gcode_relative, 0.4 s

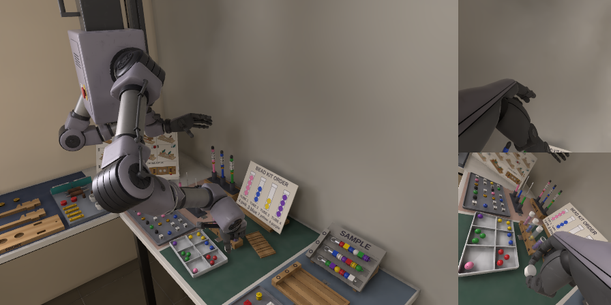R 209 -360 860, 0 0 -100, 59 81 0, 6, tips 14 31 124, 22 62 125, 5 43 66, -12 42 57, -27 38 53. L 344 107 1103, 40 -89 -22, -88 -31 -37, 96, tips 15 12 123, 26 -105 124, 5 -106 125, -16 -106 121, -40 -102 103. Base. Camera -181 -1091 1560, 44 80 -41, 87 -49 -3

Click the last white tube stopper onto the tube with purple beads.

T1 G91 G1 X59.0 Y68.4 Z10.2 A0.0 B0.2 C0.7 S0.0
T1 M100 (middle) 0.0 0.5 -1.6
T1 M100 (ring) -0.1 0.6 -1.1
T1 M100 (little) -0.1 0.9 -1.4
